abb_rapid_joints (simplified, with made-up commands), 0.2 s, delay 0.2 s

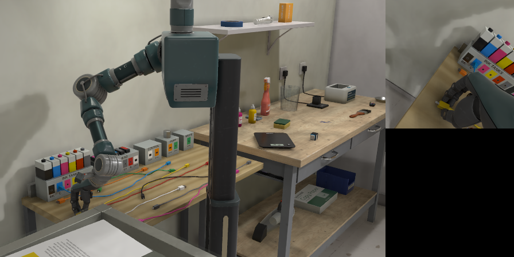R joints 65 8 -130 97 -147 90 -18, 396 -7 16, 10 4 -99, 72 -69 4, 9, tips 15 33 125, 24 56 126, 7 57 126, -10 40 66, -21 39 59. Torso joints 901. Base. Camera 173 1429 746, -11 -95 -29, -99 11 2
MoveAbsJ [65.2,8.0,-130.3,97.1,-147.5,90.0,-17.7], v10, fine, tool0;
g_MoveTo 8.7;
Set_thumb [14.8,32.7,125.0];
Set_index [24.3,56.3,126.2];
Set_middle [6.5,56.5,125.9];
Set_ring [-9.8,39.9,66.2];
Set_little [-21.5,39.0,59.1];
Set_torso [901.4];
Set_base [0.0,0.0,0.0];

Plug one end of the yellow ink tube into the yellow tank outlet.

MoveAbsJ [65.0,7.9,-130.4,96.9,-147.5,89.8,-17.6], v20, fine, tool0;
g_MoveTo 0.0;
Set_thumb [18.7,65.4,110.6];
Set_index [20.0,39.2,118.9];
Set_middle [5.4,43.1,118.4];
Set_ring [-9.8,39.9,63.2];
Set_little [-20.5,39.0,56.1];
Set_base [-0.1,0.0,0.0];
